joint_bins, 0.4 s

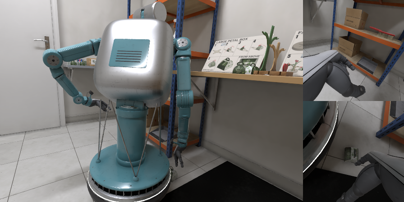R joints -2 6 1 61 15 -28 -29, 160 -286 163, -51 -18 -84, 79 27 -54, 96, tips 15 -12 123, 15 105 124, 4 129 120. L joints -43 47 0 109 -4 29 86, 259 262 471, 11 -81 -57, -99 -14 0, 34, tips 15 -13 124, 15 -80 126, 7 -44 74. Torso joints 18. Base. Camera -772 -229 785, 97 16 -21, 17 -98 5

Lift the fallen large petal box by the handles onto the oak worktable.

128 128 128 128 128 128 128 255 128 128 128 128 128 128 128 128 128 128 128 128 128 128 128 128 90 128 128 128 128 128 128 128 128 128 128 127 128 155
